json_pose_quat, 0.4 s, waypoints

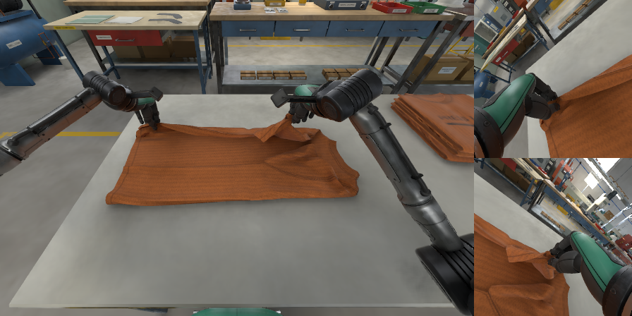R 595 -158 123, 30 1 -95, 95 -1 30, 0, tips 14 46 124, 22 56 127, 4 45 124, -13 47 122, -27 49 109. L 684 280 36, 6 0 -100, -100 -1 -6, 0, tips 15 -37 124, 21 -52 126, 4 -50 127, -13 -47 122, -27 -49 110. Base. Head 0 36. Camera 177 0 421, 68 0 -74, 0 -100 0
{"right": {"position": [0.595, -0.158, 0.123], "rotation": [0.104, 0.701, 0.696, 0.112], "gripper": 0.000, "thumb": [0.014, 0.046, 0.124], "index": [0.022, 0.056, 0.127], "middle": [0.004, 0.045, 0.124], "ring": [-0.013, 0.047, 0.122], "little": [-0.027, 0.049, 0.109]}, "left": {"position": [0.684, 0.280, 0.036], "rotation": [0.020, -0.709, 0.704, -0.023], "gripper": 0.000, "thumb": [0.015, -0.037, 0.124], "index": [0.021, -0.052, 0.126], "middle": [0.004, -0.050, 0.127], "ring": [-0.013, -0.047, 0.122], "little": [-0.027, -0.049, 0.110]}, "base": [0.000, 0.000, 0.000], "head": [0.000, 0.620]}

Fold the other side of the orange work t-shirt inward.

{"right": {"position": [0.561, -0.155, 0.101], "rotation": [0.122, 0.698, 0.693, 0.131], "thumb": [0.022, 0.087, 0.096], "index": [0.018, 0.025, 0.112], "middle": [0.006, 0.034, 0.117]}, "left": {"position": [0.677, 0.279, 0.036], "rotation": [0.031, -0.708, 0.705, -0.035], "thumb": [0.022, -0.082, 0.097], "index": [0.019, -0.027, 0.113], "middle": [0.005, -0.034, 0.117]}, "head": [-0.002, 0.620]}
